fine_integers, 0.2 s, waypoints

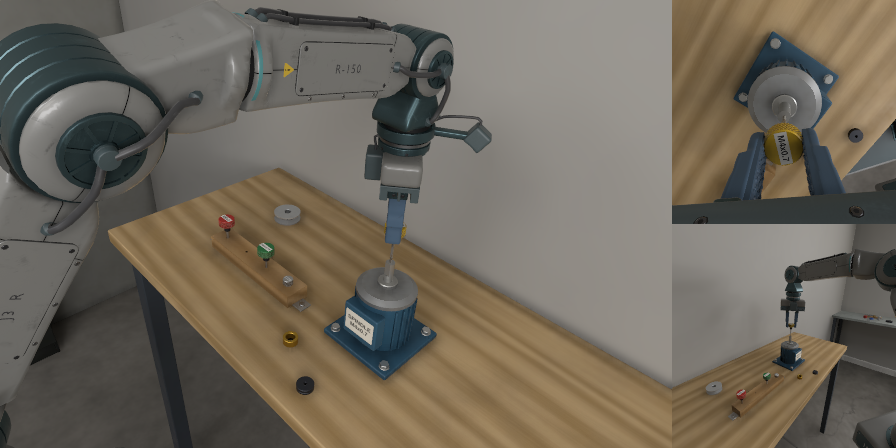R 287 -498 1069, 0 -2 -100, -96 29 -1, 28. Base. Camera -243 -315 1437, 82 -16 -55, -15 -99 5
28724,-49753,106948,18722,-25127,270,2779,0,0,0

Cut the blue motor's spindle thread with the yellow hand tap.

28672,-49784,106936,11548,-29264,410,0,-1,0,-4
